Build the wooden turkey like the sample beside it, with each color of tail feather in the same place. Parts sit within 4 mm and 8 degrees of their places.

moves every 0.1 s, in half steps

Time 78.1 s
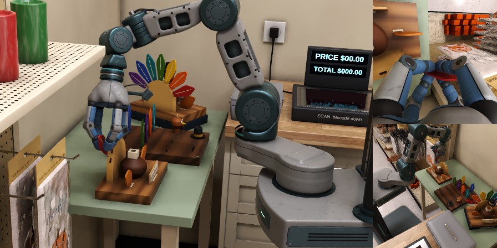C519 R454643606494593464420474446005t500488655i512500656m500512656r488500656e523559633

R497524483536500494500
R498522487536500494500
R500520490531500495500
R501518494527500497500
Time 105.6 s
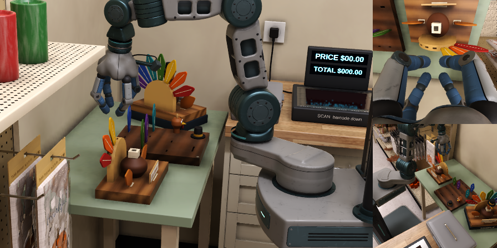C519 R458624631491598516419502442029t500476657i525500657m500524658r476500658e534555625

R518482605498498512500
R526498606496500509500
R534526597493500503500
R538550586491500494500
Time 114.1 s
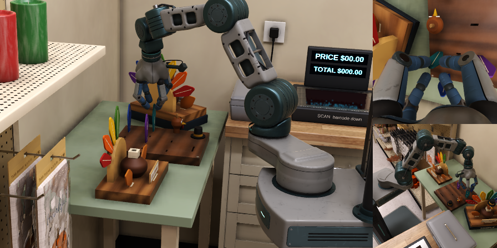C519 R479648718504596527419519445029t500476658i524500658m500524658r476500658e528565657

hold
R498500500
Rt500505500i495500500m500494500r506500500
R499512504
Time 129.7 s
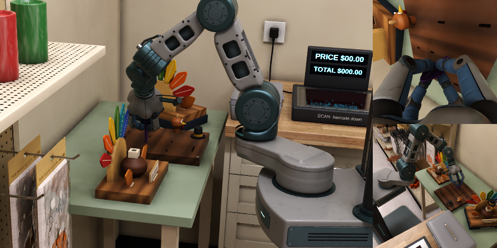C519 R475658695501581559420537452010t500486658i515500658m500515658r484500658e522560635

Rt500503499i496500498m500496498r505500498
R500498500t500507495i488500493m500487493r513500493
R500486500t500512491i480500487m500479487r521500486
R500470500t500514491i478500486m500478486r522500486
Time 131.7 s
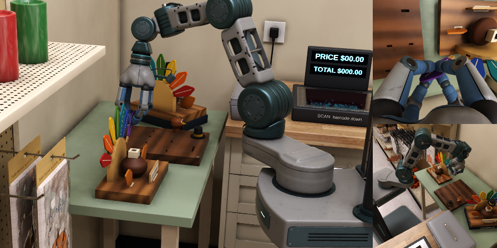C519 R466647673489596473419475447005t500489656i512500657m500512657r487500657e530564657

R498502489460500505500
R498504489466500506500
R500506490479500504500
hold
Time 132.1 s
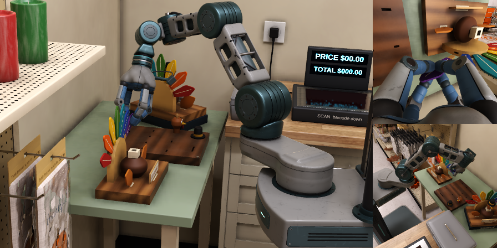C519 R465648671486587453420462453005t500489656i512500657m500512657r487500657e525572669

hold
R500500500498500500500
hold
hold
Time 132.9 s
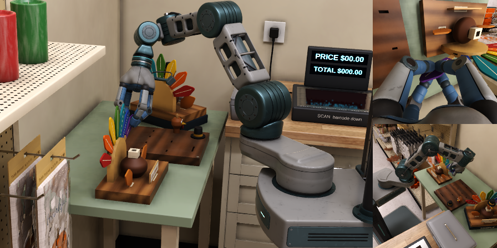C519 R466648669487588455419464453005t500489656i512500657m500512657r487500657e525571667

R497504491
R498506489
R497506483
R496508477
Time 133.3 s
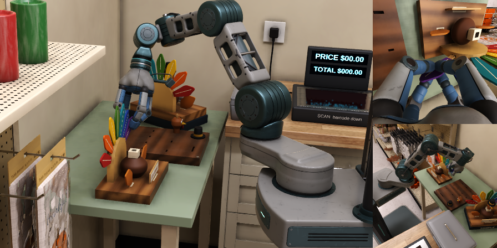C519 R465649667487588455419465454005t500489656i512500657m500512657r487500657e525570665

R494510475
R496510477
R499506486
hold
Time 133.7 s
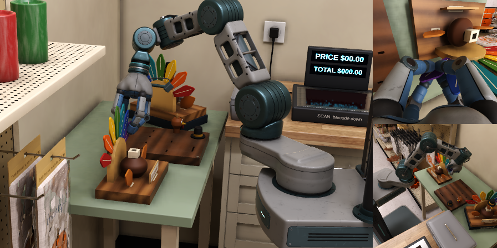C519 R464651662487588455419465453004t500489656i512500657m500512657r487500657e525568662

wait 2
Rt500506497i490500494m500489494r511500494
R498498498t500499500i500500501m500501500r501500500
R498496498t500498500i502500500m500502500r498500500
Rt500496500i504500500m500504500r496500500
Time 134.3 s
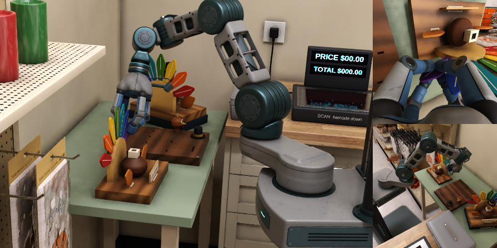C519 R464651662487588455419465453008t500487657i513500657m500514657r486500657e525568662

R500498498t500490500i511500500m500510500r489500500
R500496500t500475500i526500499m500525499r475500499
R503486509m500523500
R507476519t500485500i516500500m500515500r485500500
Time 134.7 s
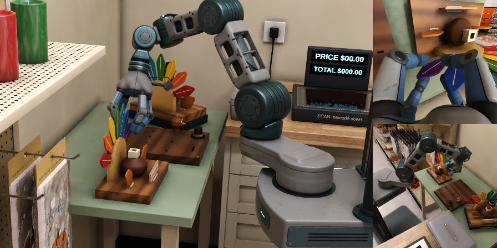C519 R464650662487588455419465453038t500471657i528500657m500528657r471500657e525568662

R512472535506502501500i505500500r495500500
R516476548512502502500t500500501
R527484568521504506500
R538494586529504507500
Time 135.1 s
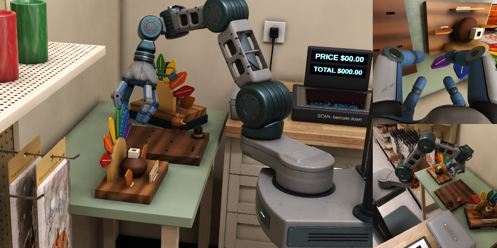C519 R467645671486591461419466452057t500462657i538500657m500538657r462500657e530566662

R551498592531504508500
R557502591529502509500
R564504586525502507500
R571506584523502506500
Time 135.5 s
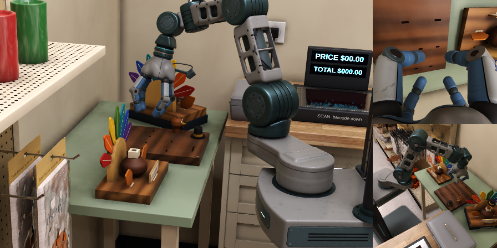C519 R479645693478596482420472447056t500462658i538500657m500538657r462500657e542560660

R573512580521500506500
R576516576521500508500
R572522574521500510500
R567526571520500512500
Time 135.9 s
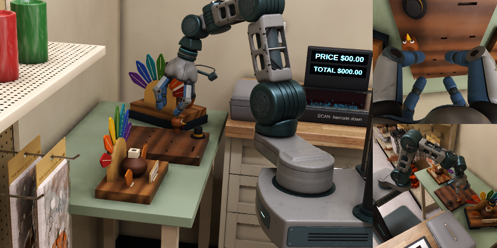C519 R495648710472596496421475444056t500462658i538500657m500538657r462500657e553558661

R551528558519500509500
R533526540513500508500
R515516519507500505500
hold
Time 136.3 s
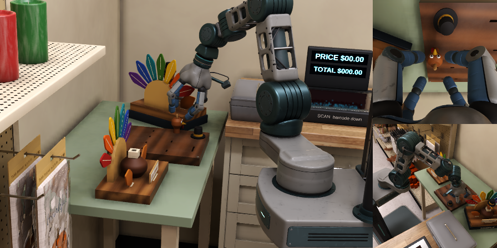C519 R503654719466594505423475441056t500462658i538500657m500538657r462500657e558558663

hold
hold
hold
hold
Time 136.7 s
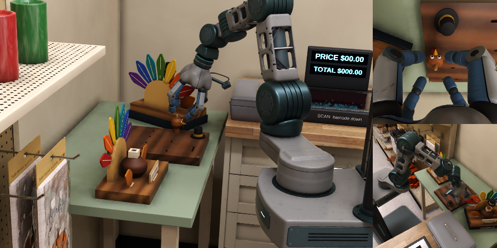C519 R502654719466594505423476441056t500462658i538500657m500538657r462500657e558558663

R494512501t500506500i496500501m500496501r504500501
R489524502
R487532502i496500500m500496500r504500500
R488534500t500506500i494500500m500494500r505500500
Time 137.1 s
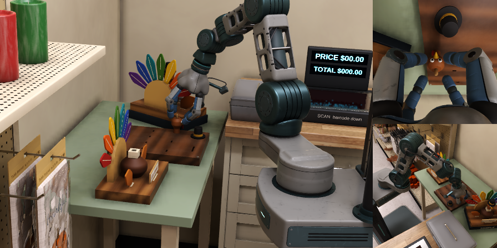C519 R500659720466594505423476441047t500468658i534500658m500534658r466500658e556560665

R488532498t500506500i494500500m500494500r506500500
R488526500t500506500
R494516501t500506500i495500500m500494500r505500500
Rt500506500i494500500m500494500r506500500
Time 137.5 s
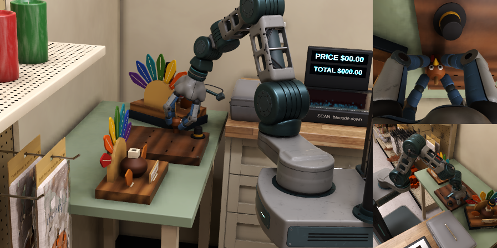C519 R499664720466594505423476441034t500475658i528500658m500528658r472500658e553561668

Rt500503500i494500500m500494500
Rt500500499i499500500m500499499r505500500
Rt500505498i495500498m500494497r504500498
R500498500t500511495i486500493m500485493r512500494
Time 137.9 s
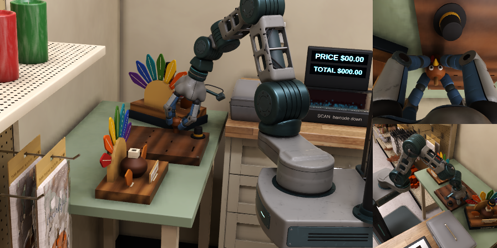C519 R499664720466594505423476441032t500476658i526500658m500527658r475500658e553561668

R500484500t500516493i478500489m500477489r520500490
R499468496t500513495i482500492m500481492r515500493e513492486
R497462485t500512495e514488476
R491464468502500500500e510484465
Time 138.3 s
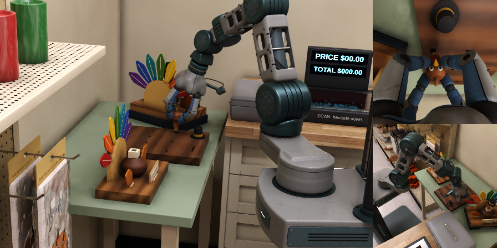C519 R498657718466594506423476441030t500477657i525500657m500526658r476500657e555560665

R481468438e507478446
R473470412502500500500e508476430
R469472397e511478425
R470472395
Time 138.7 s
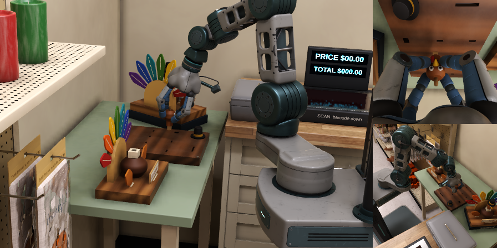C519 R493652702465594507423476441030t500477657i525500657m500526658r476500657e557555651

R469472397t500513494i481500491m500479491r517500492
R468472395t500515493i479500490m500477489r519500490
R468474395t500516492i477500488m500475488r521500489
R467474397
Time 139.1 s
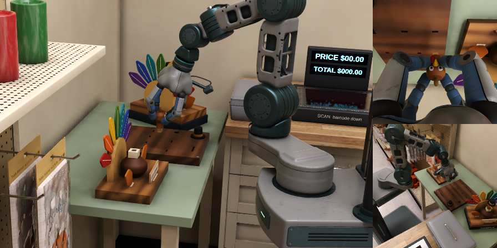C519 R486645677466594508423476441029t500478657i525500657m500526658r476500657e561553636

R467476397498500498500t500516493
R467476397i477500489
R466478394
R466480394498500500500
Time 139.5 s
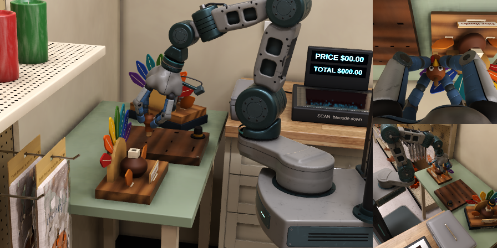C519 R480641657466594507422477441029t500478657i525500657m500526658r476500657e564554627

R464484396496500499500
R464488402
R470494419498500498500
R478500443
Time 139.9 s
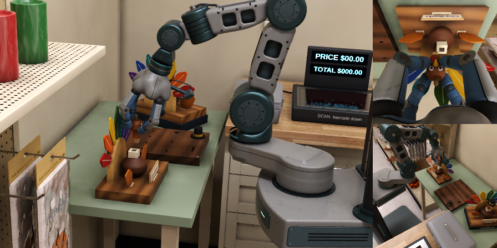C519 R473638637467594506422477442029t500478657i525500657m500526658r476500657e562555623

R489502472t500511496i484500493m501482493r514500494
R497500491
R500500498t500511495m501482492
R500500500m501482492r515500493
hold
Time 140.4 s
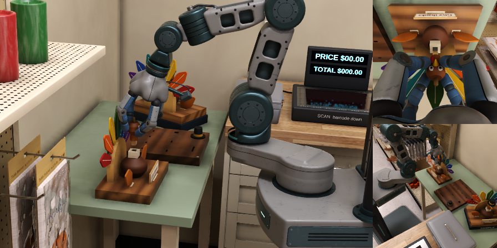C519 R471638633468594506422477442030t500477658i525500657m500526658r476500657e561555623

R502504502497502504500
R502510502497502506500
R502514502
R500516500
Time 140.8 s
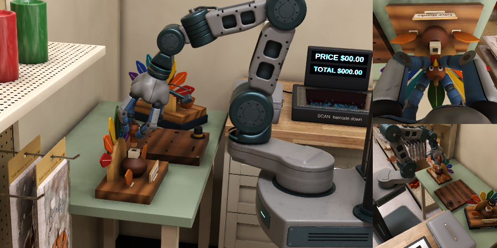C519 R471640633465594505422474443030t500477657i525500657m500526658r476500657e562555623

R500518500
R500522500
R502522500
R500520500
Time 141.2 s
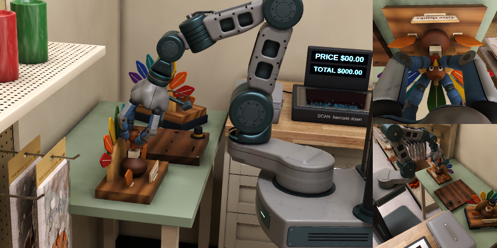C519 R471644633465594505422474443030t500477657i525500657m500526658r476500657e560555623

R500512500
hold
hold
Rr508500497
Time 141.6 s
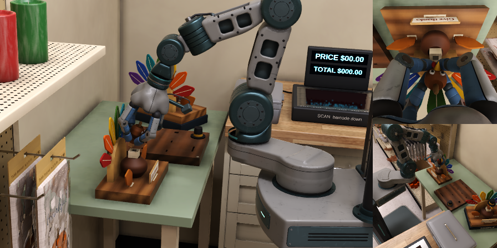C519 R471646633465594505422474443016t500483655i518500655m500519655r483500654e559554623

hold
R500498500
R498496502r508500496
R498496502
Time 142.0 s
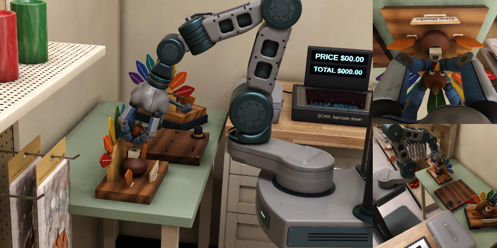C519 R471646633465594505422474443016t500483655i518500655m500519655r483500655e559554623

hold
hold
R511498520503500496500
R521496544503498494500
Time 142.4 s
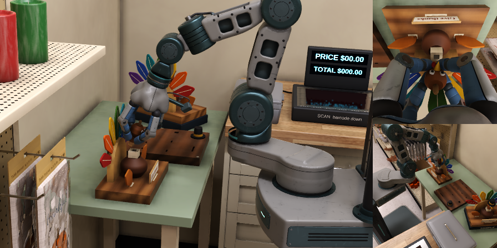C519 R472646635466594506422476442016t500483655i518500655m500519655r483500654e559554623

R532500571506496491500
R539506590506496487500
R537510598506496487500t500506497i490500495m500489495r509500495
R537516600504496487500t500508496i488500494m500487493r511500494
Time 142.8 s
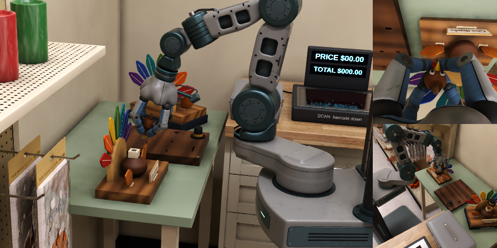C519 R479647652474596508422484439016t500483655i518500655m500519655r483500654e559554627

R535518602504496487500t500509496i486500493m500485492r513500493
R533520601504494487500t500510495i485500492m500484491r514500492
R531524601502494486500
R531524603500496486500
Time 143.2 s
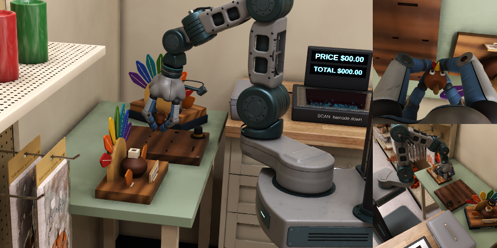C519 R487651674483598509424493436015t500484655i517500654m500518655r483500654e552553636

R528524605500496488500m500484492
R527524602498496489500
R525524602498496489500
R524524604496496489500
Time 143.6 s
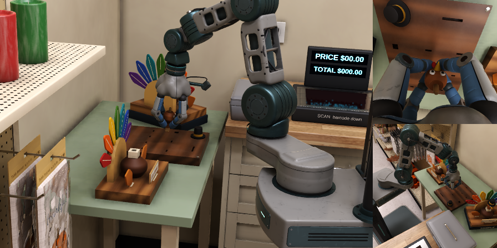C519 R493656696492599506426498433015t500484655i517500654m500518655r483500654e545556650

R522524603494496489500
R521524599494494491500
R516520580495496493500
R513516555497498495500
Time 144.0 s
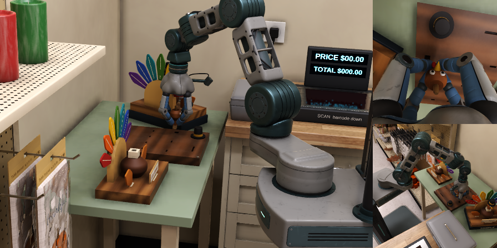C519 R497661715498600501428500431015t500484655i517500654m500518655r483500654e539564666

R507508528t500507497i489500495m500487494r510500495
Rt500505498i492500496m500490495r507500496
hold
R498500498
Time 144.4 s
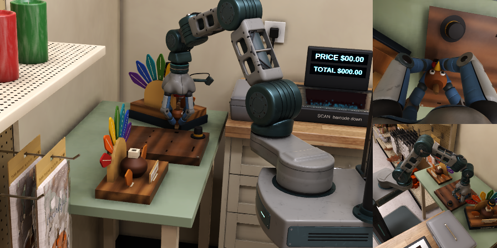C519 R499663720500600500428500430016t500484655i518500655m500519655r483500654e538566669

hold
hold
R498498500
hold
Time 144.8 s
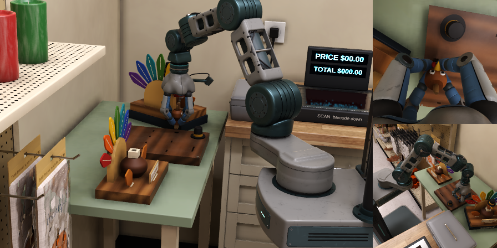C519 R498663720500600501428500430016t500484655i518500655m500519655r483500654e538566668

hold
hold
R500504500498500498500
R500506498499500496500
R498510498
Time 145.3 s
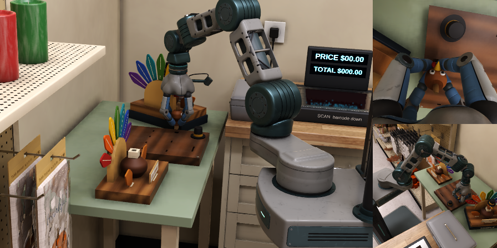C519 R498664720502600500428501430016t500484655i518500655m500519655r483500654e537567669

R500514498
R502516500
R502516500
R500516500
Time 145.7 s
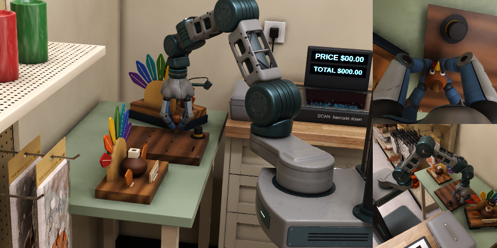C519 R498667720502600500428501430016t500484655i518500655m500519655r483500654e536568670

R500516500
hold
hold
hold
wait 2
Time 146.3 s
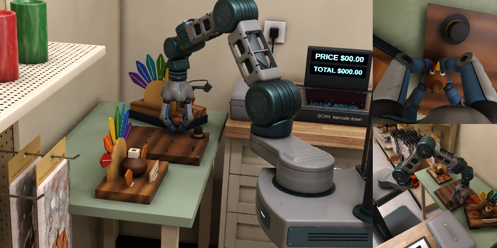C519 R498669720502600500428501430016t500484655i518500655m500519655r483500654e536568670

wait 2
Rt500503499i496500498m500495498r504500498
Rt500501500i500500501m500501500r500500499
Rt500498500i502500500m500502500r498500500
Rt500496500i504500500m500504500r496500500
R500500500t500486500i512500500m500511500r488500501
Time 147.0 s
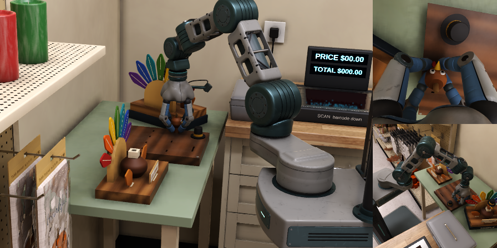C519 R498669720502600500428501430020t500482655i520500655m500521655r481500654e536568670

Rt500485501i513500501m500513501r486500502
Rt500488502i510500502m500510502r489500503
Ri506500501
Ri503500501
Rr499500501
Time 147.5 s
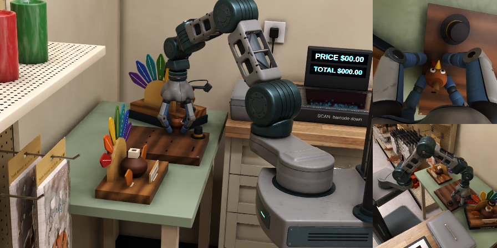C519 R498669720502600500428501430048t500466657i533500657m500533657r467500657e536568670

Rr499500500
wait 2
R502494500500504510500
R504488501502510523500
R506482499503514529500
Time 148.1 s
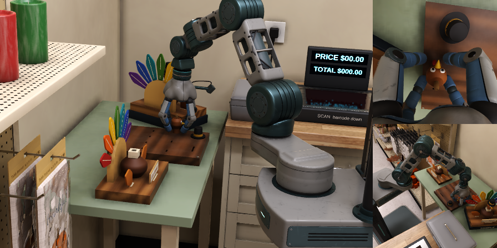C519 R499667720491600501425494434048t500466657i533500657m500533657r466500657e540566670

R505480497503514531500
R503482496501514531500
R504484499501512527500
R502490500501506516500
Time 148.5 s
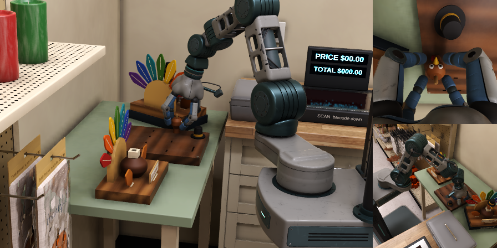C519 R499663720472596505422480441048t500466657i533500657m500533657r466500657e549562667

hold
hold
hold
R502500498t500505500i496500500m500495500r505500500
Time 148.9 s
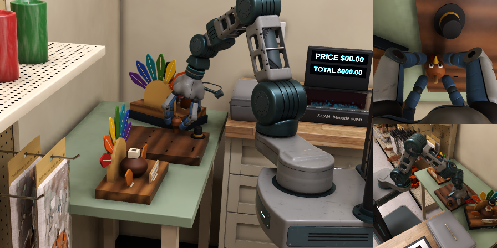C519 R499663720471596505422479441048t500466657i533500657m500533657r466500657e550561667

hold
Rt500505500m500495500
R500502500t500505500i496500500m500495500r505500500
Rt500505500i496500500m500495500r505500500
